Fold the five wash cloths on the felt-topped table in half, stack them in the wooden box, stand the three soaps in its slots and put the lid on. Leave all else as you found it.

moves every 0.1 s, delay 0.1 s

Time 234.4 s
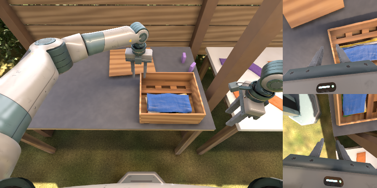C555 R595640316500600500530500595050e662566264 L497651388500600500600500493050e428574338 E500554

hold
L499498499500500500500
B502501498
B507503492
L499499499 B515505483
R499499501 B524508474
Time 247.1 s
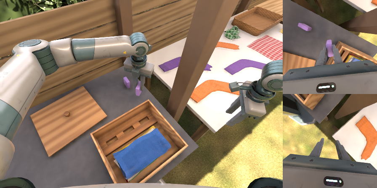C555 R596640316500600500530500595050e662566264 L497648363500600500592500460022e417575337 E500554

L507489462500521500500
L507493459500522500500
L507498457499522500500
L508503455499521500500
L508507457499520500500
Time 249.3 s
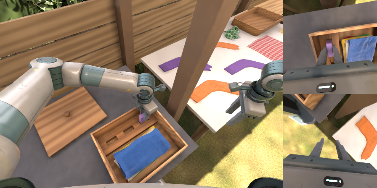C555 R596640316500600500530500595050e662566264 L504670333500600500557500418022e420589333 E500554

L499505499
L499506499
L499506499
L499506499
L500506499
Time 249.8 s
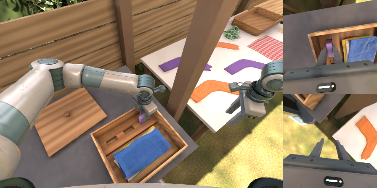C555 R596640316501600500530500595050e662566264 L504673333500600500557500418022e420590333 E500554

L500507499
L500507499
L499507499
L499506499
L499506499
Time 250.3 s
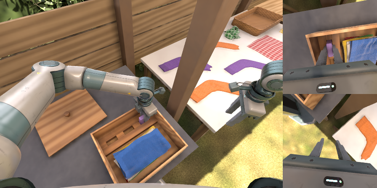C555 R596640316500600500530500595050e662566264 L504676333500600500557500418022e420591332 E500554

L499506499
L499506499
L499505499
L499503499
hold
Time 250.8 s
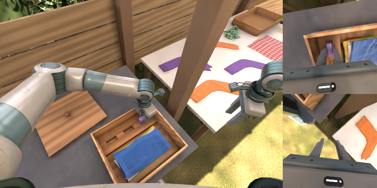C555 R596640316500600500530500595050e662566264 L504679333500600500557500418022e421593331 E500554

hold
hold
hold
L499500499500500500514
hold
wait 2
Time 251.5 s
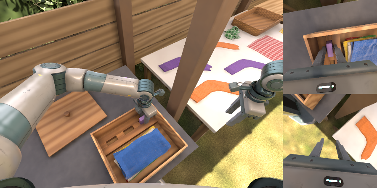C555 R596640316500600500530500595050e662566264 L504679333500600500557500418036e421593331 E500554

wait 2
L499490499
L499480499
L499470499
L499466499
L499463499e499477509
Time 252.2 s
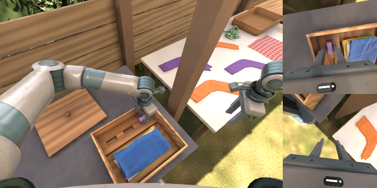C555 R596640316500600500530500595050e662566264 L504673333500600500557500418036e420591332 E500554

L498461500500499500504
L495458507500495500500
L492457515500489500500
L488464523500485500500
L485474527500482500503
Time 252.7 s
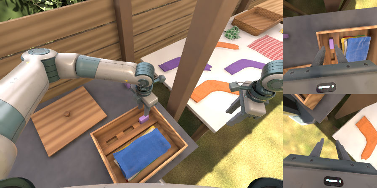C555 R596640316500600500530500595050e662566264 L502657336500600500562500422040e418581335 E500554

L485485529500480500500
L485491530500479500500
L486495530500478500500
L486496531500477500500
L486497532500477500500
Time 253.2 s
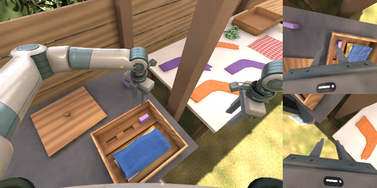C555 R596640316501600500530500595050e662566264 L497652348500600500581500442043e413577335 E500554

L486498533501476500503
L486498534501476500500
L486498534501476500500
L486499535501476500500
L486499535500476500500
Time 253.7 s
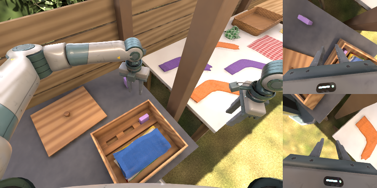C555 R596640316501600500530500595050e662566264 L492651361500600500596500472046e411577334 E500554

L486499535500476500500
L485500535500476500503
L485502535501477500500
L484504536501478500500
L485507535501478500500
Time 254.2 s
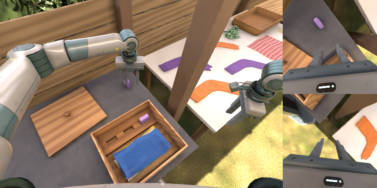C555 R596640316501600500530500595050e662566264 L486652376500600499600500504049e412577335 E500554

L484509534501479500500
L485511533501480500500
L486511531501481500500
L487512529501482500500
L488512527501483500500
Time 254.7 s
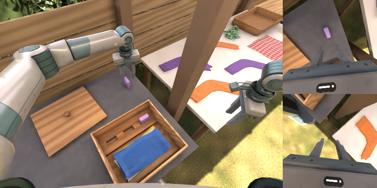C555 R596640316501600500530500595050e662566263 L481656389500600499595500532049e415578335 E500554

L488515524501486500500
L489517522501489500500
L490521519501492500500
L490521517501493501500
L493516510
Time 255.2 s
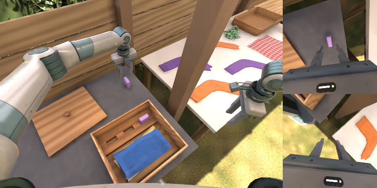C555 R596640316501600500530500595050e662566263 L477663399500600500588500548049e420581335 E500554

L496509505
hold
hold
hold
L499507499
L499515499500499499496
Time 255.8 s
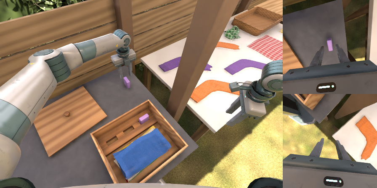C555 R596640316501600500530500595050e662566263 L476666401499600500586500551049e423583335 E500554

L499525499
L499529499500499499496
L499530499
L499526498
L499517499
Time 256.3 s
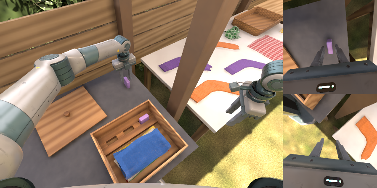C555 R596640316501600500530500595050e662566263 L476675401500600500586500552043e426587334 E500554

hold
hold
L499500499
hold
hold
L499499499500500500496
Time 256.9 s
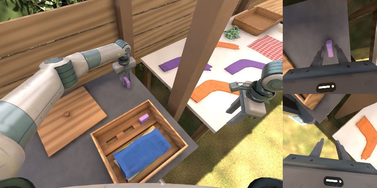C555 R596640316501600500530500595050e662566263 L475680401500600500586500552043e428590334 E500554

hold
L499498499500500500496
hold
L499498499500500500496
hold
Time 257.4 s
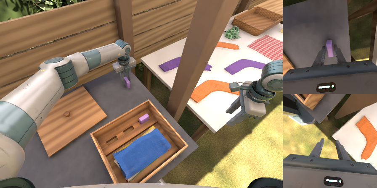C555 R596640316500600500530500595050e662566263 L475680401500600500586500552035e428590334 E500554

L499499498500500500496
hold
L499499499500500500496
L499499499
L499499499500500500496
